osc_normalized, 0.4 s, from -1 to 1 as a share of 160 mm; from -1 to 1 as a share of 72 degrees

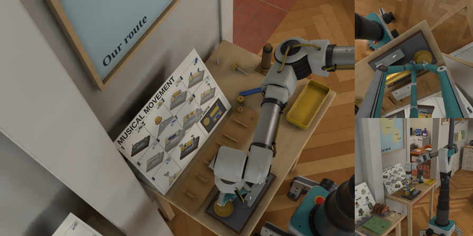R 333 271 879, 0 0 -100, 83 55 0, 1, tips 0 -8 197, 6 3 197, -5 3 197. Base. Camera 124 563 2134, 37 -29 -88, -77 -63 -12

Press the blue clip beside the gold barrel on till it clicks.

[-0.002, -0.007, -0.080, 0.000, 0.000, 0.000, 1.00, 0.000, 0.097, -0.037, -0.131, -0.072, -0.057, 0.129, -0.078, -0.059, 0.000, 0.000, 0.000]
